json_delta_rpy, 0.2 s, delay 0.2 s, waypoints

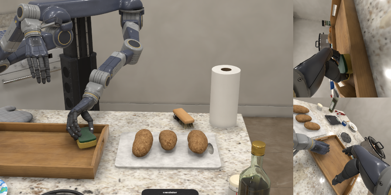R 379 -448 252, 1 1 -100, 95 -32 0, 96, tips 15 -12 123, 21 106 124, 4 106 125, -13 107 122, -28 104 102. L 530 -397 41, 63 -21 -75, 26 96 -5, 42, tips 15 -14 124, 21 -72 126, 4 -70 126, -12 -62 122, -28 -65 109. Camera 1719 -1094 761, -70 60 -39, 65 76 -1

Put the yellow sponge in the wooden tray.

{"right": {"position": {"x": -0.2, "y": -0.2, "z": 0.1}, "rotation": {"roll": -0.1, "pitch": -0.1, "yaw": 0.0}}, "left": {"position": {"x": 0.3, "y": -0.2, "z": -9.2}, "rotation": {"roll": -0.1, "pitch": -0.2, "yaw": 0.0}, "grip": 0.27, "thumb": {"thumb_x": 0.7, "thumb_y": -8.1, "thumb_z": -0.1}, "index": {"index_x": -1.0, "index_y": 4.7, "index_z": -1.5}, "middle": {"middle_x": 0.1, "middle_y": 4.1, "middle_z": -0.9}, "ring": {"ring_x": 0.0, "ring_y": -0.5, "ring_z": 0.0}, "little": {"little_x": 0.0, "little_y": -0.4, "little_z": 0.0}}}
